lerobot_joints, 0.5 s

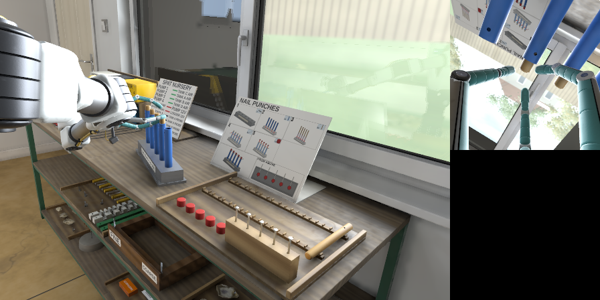R joints 79 -5 -118 50 17 -104 33, 812 -96 223, 64 -77 -5, 77 64 5, 40, tips 0 -26 199, 23 13 199, -23 14 199. Torso joints 347. Base. Camera -264 -519 509, 93 16 -34, 18 -98 4
{"j1.pos": 78.7, "j2.pos": -5.4, "j3.pos": -117.8, "j4.pos": 49.9, "j5.pos": 17.4, "j6.pos": -103.7, "j7.pos": 33.4, "grip.pos": 23, "thumb_x.pos": 0.0, "thumb_y.pos": -25.9, "thumb_z.pos": 199.0, "index_x.pos": 22.8, "index_y.pos": 13.0, "index_z.pos": 199.1, "middle_x.pos": -23.1, "middle_y.pos": 13.5, "middle_z.pos": 199.0, "t1.pos": 346.9, "forward.pos": 0.0, "left.pos": 0.0, "turn_left.pos": 0.0}

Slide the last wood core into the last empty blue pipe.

{"j1.pos": 83.1, "j2.pos": -4.7, "j3.pos": -113.2, "j4.pos": 59.5, "j5.pos": 16.8, "j6.pos": -112.1, "j7.pos": 30.0, "grip.pos": 23, "thumb_x.pos": 0.0, "thumb_y.pos": -25.8, "thumb_z.pos": 199.1, "index_x.pos": 22.4, "index_y.pos": 13.2, "index_z.pos": 198.9, "middle_x.pos": -23.2, "middle_y.pos": 14.2, "middle_z.pos": 198.4, "t1.pos": 347.0, "forward.pos": 0.0, "left.pos": -0.1, "turn_left.pos": 0.0}
